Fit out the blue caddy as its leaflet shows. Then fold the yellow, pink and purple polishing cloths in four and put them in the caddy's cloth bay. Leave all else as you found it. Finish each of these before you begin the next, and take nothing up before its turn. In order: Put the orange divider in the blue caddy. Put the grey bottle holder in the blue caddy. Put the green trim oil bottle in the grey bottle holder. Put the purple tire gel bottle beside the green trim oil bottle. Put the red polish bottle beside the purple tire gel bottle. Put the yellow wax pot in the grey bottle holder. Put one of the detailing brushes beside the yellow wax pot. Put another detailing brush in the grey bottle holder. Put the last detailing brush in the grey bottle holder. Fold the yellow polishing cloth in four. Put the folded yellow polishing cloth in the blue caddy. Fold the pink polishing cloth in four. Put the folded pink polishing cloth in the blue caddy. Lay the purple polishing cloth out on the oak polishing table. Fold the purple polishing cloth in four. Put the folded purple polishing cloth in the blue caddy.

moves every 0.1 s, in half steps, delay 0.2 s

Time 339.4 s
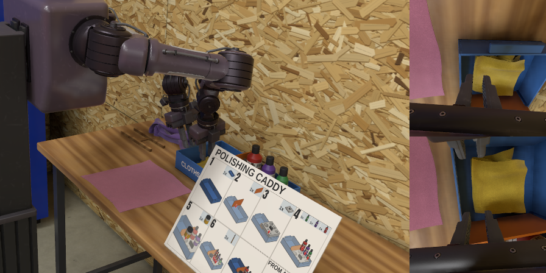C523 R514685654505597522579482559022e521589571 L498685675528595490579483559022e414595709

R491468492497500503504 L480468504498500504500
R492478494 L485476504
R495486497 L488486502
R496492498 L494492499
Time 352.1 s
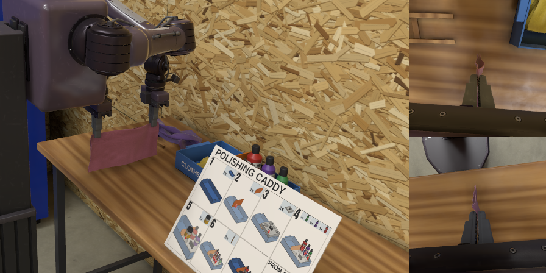C523 R425677652500600500440501580002e485584619 L467677686499600500560500420002e408573713

R500500497501498502500 L500500497503500500500
R500502497504498502500 L502502496
R500506497505500503500 L502506493504498502500
R499510496507500505500 L504508492507498505500
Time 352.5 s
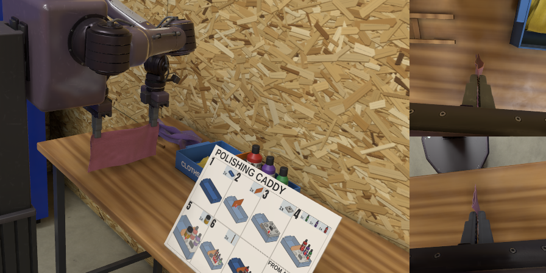C523 R425677653500600501439499579002e486584619 L467677686499600501560501420002e409574713

R501512494507500505500 L504510489508500506500
R504514492508500506500 L507514486508502506500
R508516488509500508500 L508516485509500505500
R510516484509500508500 L510514484509500505500e541504477
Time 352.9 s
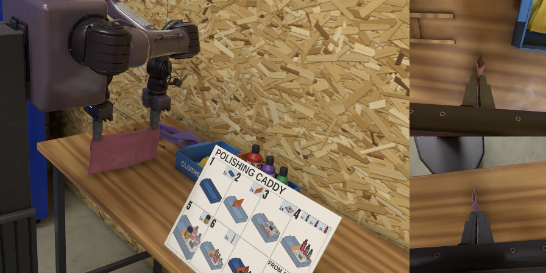C523 R426680652496600506439493579002e490586616 L468680685495600506560508421002e415575710

R510516481508500506500e531508477 L512514480508500506500e547506472
R512514480509500505500 L512514480508500506500
R512516480509500505500 L513516479509500505500
R511520478508500506500 L511522478509500505500
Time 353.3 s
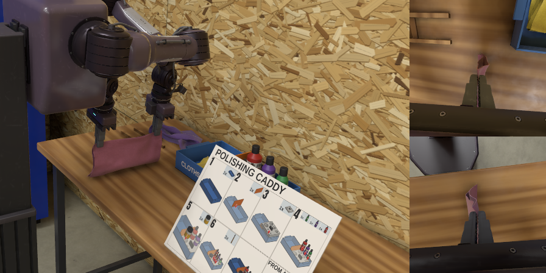C523 R428684649491599513440484579002e496588611 L471683681491599512560515421002e424576705

R515520480508500506500 L513520479508500506500
R515522480508500506500 L515520480507500505500
R513522479508500506500 L513520479507500505500
R513522479507500505500 L512520480509500505500
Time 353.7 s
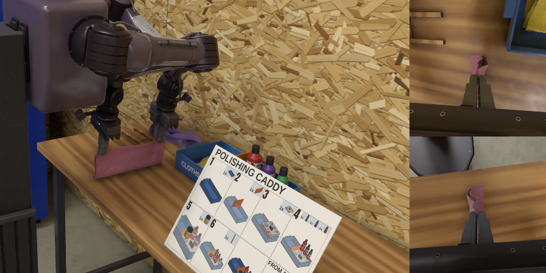C523 R431689645486597519441477577002e503591605 L474689677486597518559523422002e433580698

R513522479507500505500 L512522480509500505500
R512522480508500506500 L513522479507500505500
R512522480508500506500 L513522479507500505500
R512522480507500505500 L512522480507500505500
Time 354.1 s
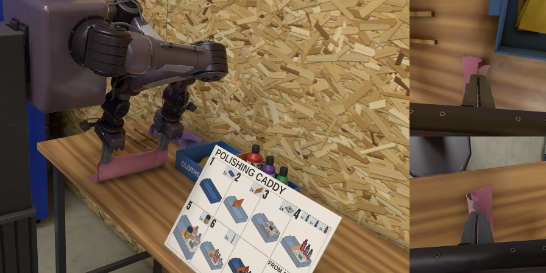C523 R434694640482595524442470576002e508594597 L477694673482595524558530424002e440585689

R515520480507500505500 L512520480507500505500
R512520480507500505500 L513518481507500505500
R512520480505500503500 L512518480505500503500
R512518480505500503500 L512518480504500502500
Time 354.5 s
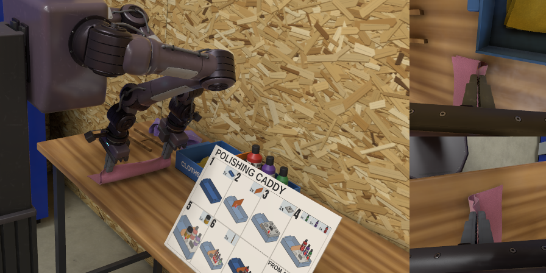C523 R437698636479594528443465575002e512596591 L480698669479594528557535426002e445589682

R513516481505500503500e517512458 L512518480504500502500
R513516481e516522450 L512516480504500502500
R512516480503500503500e515526443 L512514480504500502500
R513516481504500502500e511528441 L512514480504500502500
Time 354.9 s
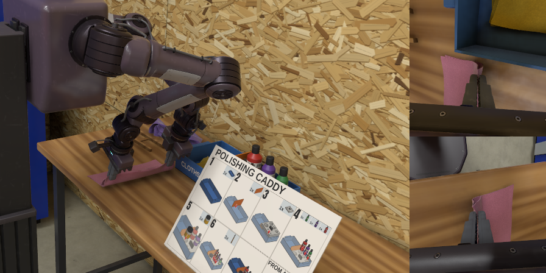C523 R441703632476592531444461573002e516600580 L484703664476592531556539427002e449595671

R512514483504500502500e508522450 L510514484
R508512485e505514462 L507512486501502502500
R504508489501500502500e501512470 L505508491
R502506496e501510476 L502504493503500500500
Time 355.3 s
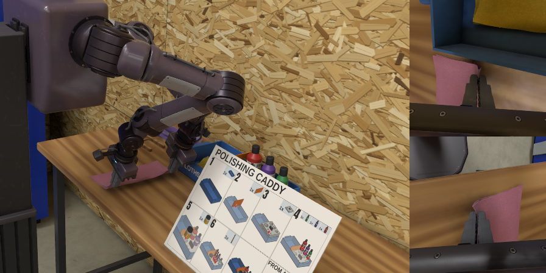C523 R444706628475591533445458572002e518605569 L487706660475591533555542428002e451599662

R500504497
L497498500500500500500
hold
hold
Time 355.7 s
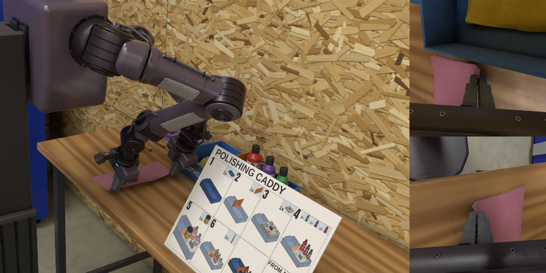C523 R445707627474591534445458572002e518606566 L487707659475590534555543428002e451600659

hold
hold
R497498503
L496498501
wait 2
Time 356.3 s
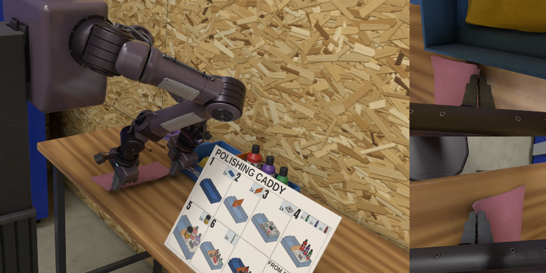C523 R445707627474591534445458572002e518606567 L487707659475590534555543428002e451600660

hold
R497500500500500500513 L496500501500500500513
hold
hold
hold
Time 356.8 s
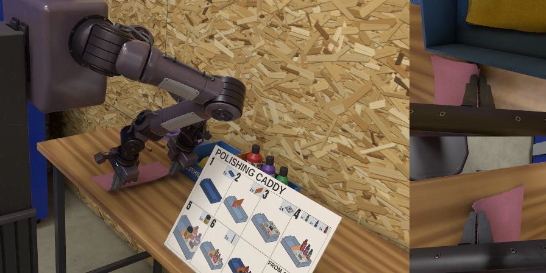C523 R445707627474591534445458572002e518607567 L487707659475590534555543428002e451600660

hold
hold
R497498500 L496496498
R499496498 L497494497499500498500
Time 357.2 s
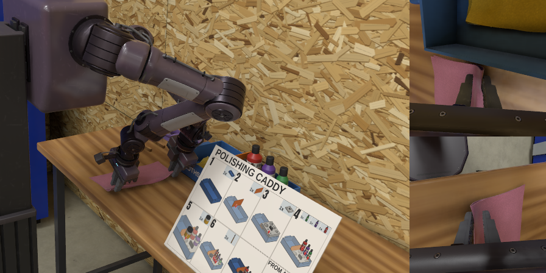C523 R444707627474591534445458572015e518607566 L487707659474590534555543428015e451600660

R502494496499500498500 L500492497497500497500
R502492493497500497500 L503490495496500498500
R502486493493500495500 L502486493495500497500
R501480494492500494500 L501482494492500494500
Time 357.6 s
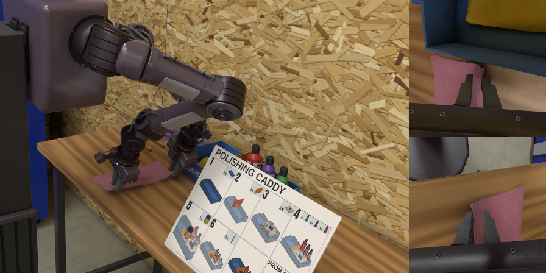C523 R445706626475591533445459573015e518606566 L488706658475591532555541427015e451599661

R500476497490500491503 L497476500488498492503
R499474498487502490500 L496472501485498489500
R500474503482504491505 L491474505485494489505
R499476506481508493500 L485474507487490487500
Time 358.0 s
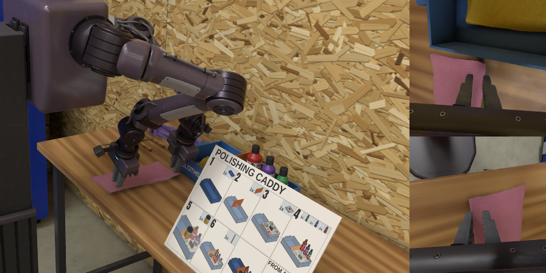C523 R446701625481595526443468576015e518603572 L488701658481595525558531425015e449594672

R501478507482514494500 L481476508487484487505
R504482507485518497500 L475482510488480489500
R506486508486520502504 L472488513491476489500
R509492508485522504500 L471490511492470491500
